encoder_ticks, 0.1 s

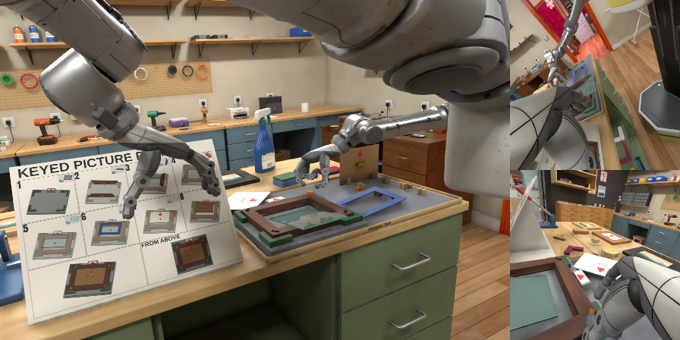R joints 36 59 -55 115 59 -34 41, 592 -148 932, -13 46 -88, 89 45 11, 14, tips 16 29 122, 18 72 124, 6 47 79, -11 44 71. L joints 72 100 -79 123 133 -57 -69, 447 365 1068, 0 0 -100, 5 100 0, 104, tips 7 24 126, 25 -126 126, 7 -127 126, -11 -127 123. Torso joints 797. Base. Camera -61 605 1266, 74 -61 -26, -65 -76 -7
2459,2722,1419,3361,2716,1660,2520,14,16,29,122,18,72,124,6,47,79,-11,44,71,2870,3182,1152,3452,3566,1402,1259,104,7,24,126,25,-126,126,7,-127,126,-11,-127,123,797,0,0,2048

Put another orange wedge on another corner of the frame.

2464,2731,1421,3365,2729,1661,2515,16,16,27,122,18,73,124,6,47,80,-11,43,70,2870,3182,1152,3453,3566,1402,1259,103,7,25,126,25,-126,126,7,-127,126,-11,-128,122,797,0,0,2048
